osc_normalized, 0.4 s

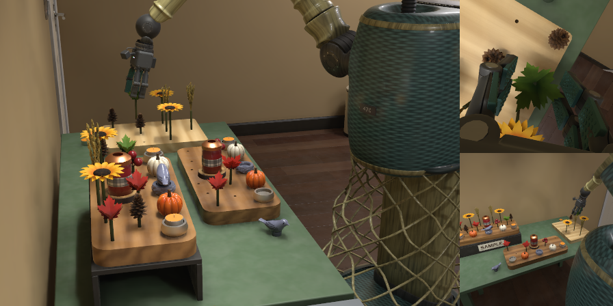R 569 -743 169, 25 -7 -97, -22 -97 1, 58. Camera 1636 1154 746, -58 -73 -35, -79 62 0

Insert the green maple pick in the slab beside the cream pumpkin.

[0.299, 0.317, 0.355, 0.004, 0.011, 0.312, 0.14]
